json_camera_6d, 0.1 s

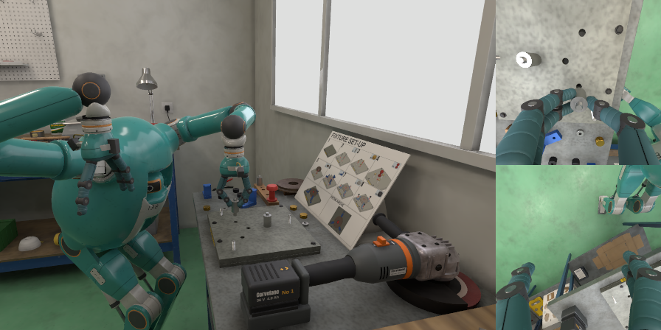R -323 70 710, 1 97 26, 26 -25 93, 126, tips 0 -75 146, 12 74 147, -12 74 147. L -39 115 967, 1 97 26, -97 7 -21, 13, tips 0 19 144, 12 -11 146, -12 -12 146. Base. Camera 455, -1 -97 -26
{"right": {"position": [-0.323, 0.070, 0.710], "rotation": [-0.965, -0.057, 0.256, 0.262, -0.255, 0.931], "gripper": 0.126, "thumb": [0.000, -0.075, 0.146], "index": [0.012, 0.074, 0.147], "middle": [-0.012, 0.074, 0.147]}, "left": {"position": [-0.039, 0.115, 0.967], "rotation": [0.226, 0.251, -0.941, -0.974, 0.071, -0.215], "gripper": 0.013, "thumb": [0.000, 0.019, 0.144], "index": [0.012, -0.011, 0.146], "middle": [-0.012, -0.012, 0.146]}, "base": [0.000, 0.000, 0.000]}

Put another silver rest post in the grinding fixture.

{"right": {"position": [-0.323, 0.070, 0.710], "rotation": [-0.965, -0.057, 0.256, 0.262, -0.255, 0.931], "gripper": 0.126, "thumb": [0.000, -0.075, 0.146], "index": [0.012, 0.074, 0.147], "middle": [-0.012, 0.074, 0.147]}, "left": {"position": [-0.039, 0.116, 0.968], "rotation": [0.227, 0.248, -0.942, -0.974, 0.071, -0.216], "gripper": 0.000, "thumb": [0.000, -0.004, 0.135], "index": [0.012, 0.007, 0.138], "middle": [-0.012, 0.005, 0.138]}, "base": [0.000, 0.000, 0.000]}
